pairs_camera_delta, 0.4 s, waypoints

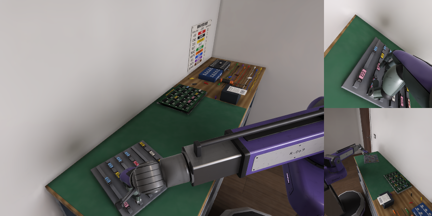R -108 295 658, 2 82 58, -62 -44 65, 18, tips 17 22 105, 17 74 105, 7 36 87, -9 32 78, -19 32 70. Base. Camera 654, 2 -83 -55

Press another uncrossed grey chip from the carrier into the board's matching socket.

position x=-15 y=+31 z=-16 rotation rx=+0.1 ry=-2.9 rz=-2.0 grip=+1 thumb thumb_x=+0 thumb_y=+0 thumb_z=+0 index index_x=+0 index_y=+0 index_z=+0 middle middle_x=+0 middle_y=+0 middle_z=-1 ring ring_x=+0 ring_y=+0 ring_z=+0 little little_x=+0 little_y=+0 little_z=+0 | base forward=+0 left=+0 turn_left=+0.0
